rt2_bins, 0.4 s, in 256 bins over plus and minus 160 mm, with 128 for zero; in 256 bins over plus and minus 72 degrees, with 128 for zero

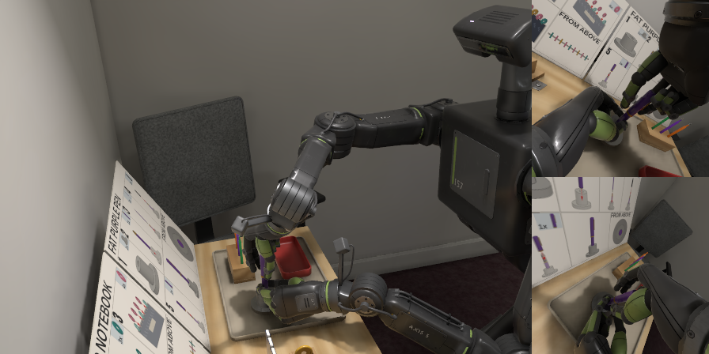R 565 -7 99, 1 0 -100, 33 -94 0, 25, tips 15 26 124, 24 66 125, 6 68 125, -10 40 62, -22 40 56. L 555 -7 57, 34 -90 -27, -94 -35 -1, 0, tips 15 -39 123, 16 -60 125, 7 -45 63, -10 -43 56, -22 -42 51. Base. Camera 721 919 723, -17 -90 -41, -97 22 -7

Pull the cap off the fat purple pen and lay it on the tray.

0 128 128 128 128 128 128 194 128 128 128 128 128 128 128 128 128 128 128 129 128 127 129 128 128 128 128 128 128 254 128 128 128 128 128 128 128 128 128 128 128 128 128 128 128 128 128 128
